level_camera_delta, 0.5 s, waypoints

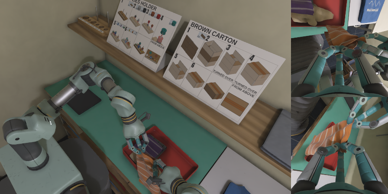R 91 743 332, -38 60 70, 60 -41 68, 1, tips 0 -5 148, 7 6 146, -7 9 148. L 26 731 402, 33 88 -35, 90 -40 -17, 0, tips 0 7 148, 5 -3 148, -9 -5 149. Base. Camera 1043, 4 71 70, 100 -6 0

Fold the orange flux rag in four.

R536523528499500498538t500530479i469480472m533476469 L535523528510498492544t500470479i467520468m538522466 B500500500
